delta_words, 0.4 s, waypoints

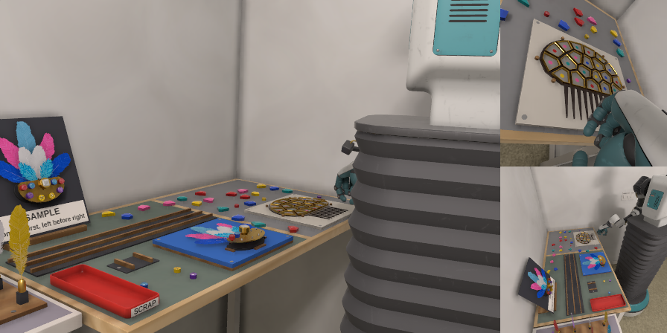R 274 328 1298, 0 100 0, -46 0 89, 10, tips 18 29 106, 18 64 108, 6 43 74, -10 41 66, -21 39 60. Base. Camera 391, 1 18 98, 100 -4 0

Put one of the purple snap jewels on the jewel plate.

R left 11 down 4 away 149 ccw 12 close 1t500500500i500500500m500501500r500500500l500500500 B500500500
